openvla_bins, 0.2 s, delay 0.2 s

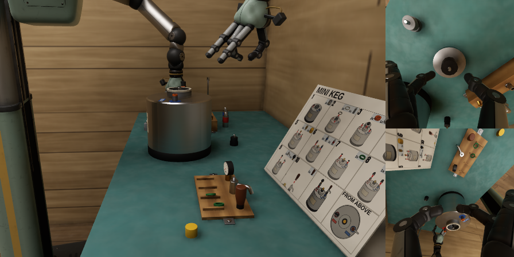R 135 -177 790, -14 89 44, -81 15 -56, 23, tips 0 -21 129, 23 102 129, 0 19 131, -23 103 129. L -71 -83 1360, 0 96 28, 70 -20 69, 57, tips 0 38 145, 23 -101 131, 0 -37 146, -23 -100 132. Base. Camera 388, 0 -96 -28

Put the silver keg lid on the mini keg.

128 128 128 128 128 128 46 128 128 128 128 128 128 128 128 128 128 128 128 127 138 130 128 128 128 117 128 128 128 128 128 128 128 128 128 128 128 128 128 128 128
